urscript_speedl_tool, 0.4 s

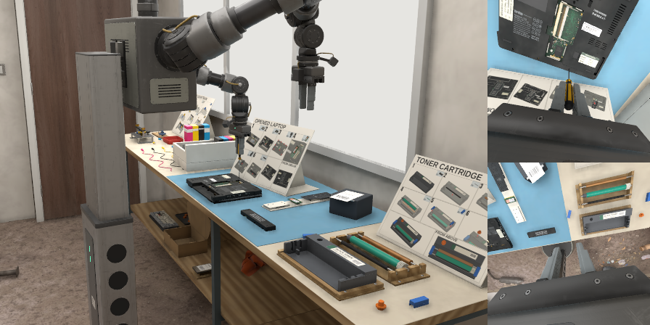R 195 216 1611, 0 100 0, 48 0 -88, 30. L -17 503 2245, 0 100 0, -55 0 84, 14. Base. Camera 1457, 0 24 97, 100 0 0

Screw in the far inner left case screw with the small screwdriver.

speedl(in_tool([0.000, 0.000, 0.000, 0.00, 0.00, 0.00]), a=5) # right
rq_move(186) # right
speedl(in_tool([0.005, -0.004, 0.000, 0.00, -0.01, 2.03]), a=5) # left
rq_move(255) # left
set_base([0.000, 0.000, 0.000])
